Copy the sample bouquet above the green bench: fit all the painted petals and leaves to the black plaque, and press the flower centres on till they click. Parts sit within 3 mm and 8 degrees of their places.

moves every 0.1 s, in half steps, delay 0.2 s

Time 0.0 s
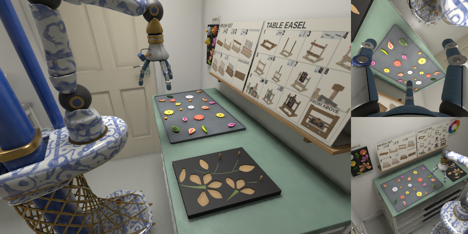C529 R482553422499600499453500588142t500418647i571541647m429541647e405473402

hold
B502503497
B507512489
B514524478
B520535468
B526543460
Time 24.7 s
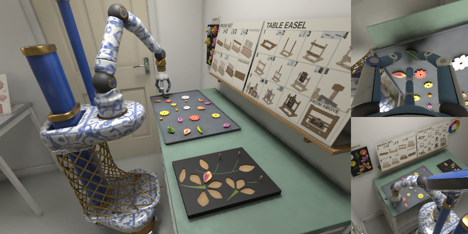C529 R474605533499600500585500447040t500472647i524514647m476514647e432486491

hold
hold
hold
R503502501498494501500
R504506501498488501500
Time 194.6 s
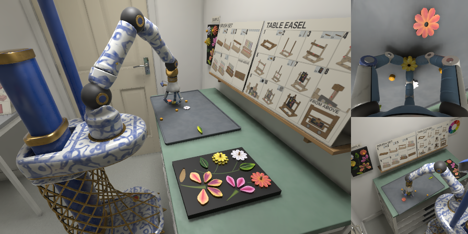C529 R493611495500600500593500536029t500477632i519511632m481511632e457494446

R533476401500496500500
R537492389498494501500
R539500387498494501500
R538502385498494501500i487491491m513491491
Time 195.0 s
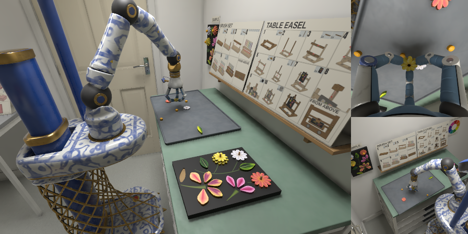C529 R498602480500600501592499539029t500477632i519511632m481511632e455486434

R538500385498494501500
R538500385498494501500
R536500386498494501500
R539500387497494499500
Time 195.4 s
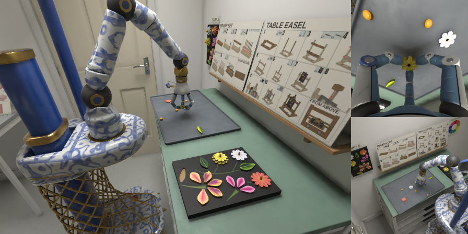C529 R506602454500600500590500544029t500477632i519511632m481511632e456483423

R539500387497494499500
R538500385498494501500
R538500385500494500500
R537500387499494498500
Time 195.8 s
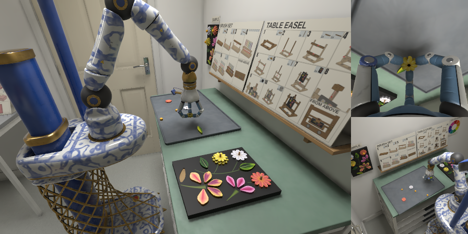C529 R514602429500600500588500548029t500477632i519511632m481511632e458483413

R537498387497494499500
R537498387497494499500
R536500390497494499500
R533500395500494500500
